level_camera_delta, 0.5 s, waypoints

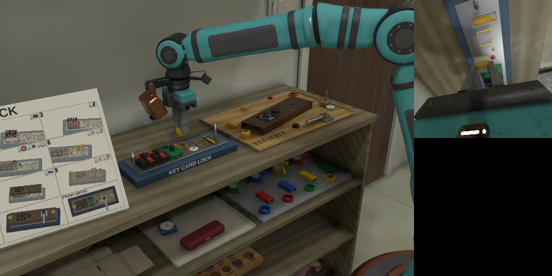R -92 500 1111, 1 100 1, 57 0 -82, 27. Base. Camera 592, -2 43 90, 100 4 0

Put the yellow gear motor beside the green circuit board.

R495528498500498500489 B500500500
